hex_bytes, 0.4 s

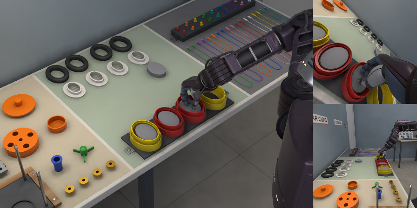R 95 1013 1120, 0 100 0, -64 0 77, 12, tips 13 27 105, 20 51 106, 5 52 105, -8 34 55, -18 32 50. Base. Camera 1061, -1 67 74, 100 1 0

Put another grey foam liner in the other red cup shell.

7B483A7EF7FF8017F9DAD800800800800800800800800800800800800800800800800800800
